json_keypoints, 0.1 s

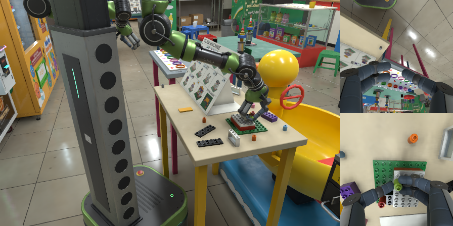R 310 -452 36, -6 3 -100, -89 45 6, 7, tips 0 -12 129, 12 12 131, -12 11 131. L 271 240 243, 42 3 -91, -1 100 4, 20, tips 0 19 130, 12 -18 131, -12 -18 131. Base. Camera -543 -845 542, 62 63 -46, 70 -71 -3
{"right": {"points": [316.5, -455.0, 155.9, 321.6, -458.0, 35.3, 297.6, -445.7, 37.0], "thumb": [0.0, -12.4, 129.3], "index": [11.5, 12.1, 130.6], "middle": [-11.5, 11.2, 130.6]}, "left": {"points": [220.6, 235.9, 351.4, 271.2, 260.0, 243.4, 271.5, 220.1, 242.0], "thumb": [0.0, 18.9, 129.6], "index": [11.5, -18.3, 131.1], "middle": [-11.5, -17.9, 130.6]}, "base": [0.0, 0.0, 0.000]}

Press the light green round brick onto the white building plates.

{"right": {"points": [313.8, -454.0, 169.9, 323.8, -459.2, 49.3, 294.7, -444.3, 50.7], "thumb": [0.0, -14.6, 129.1], "index": [11.5, 14.4, 130.4], "middle": [-11.5, 14.3, 130.5]}, "left": {"points": [220.9, 235.6, 351.4, 271.5, 259.9, 243.5, 271.8, 219.5, 242.1], "thumb": [0.0, 19.4, 129.8], "index": [11.5, -18.8, 131.0], "middle": [-11.5, -17.6, 130.5]}}
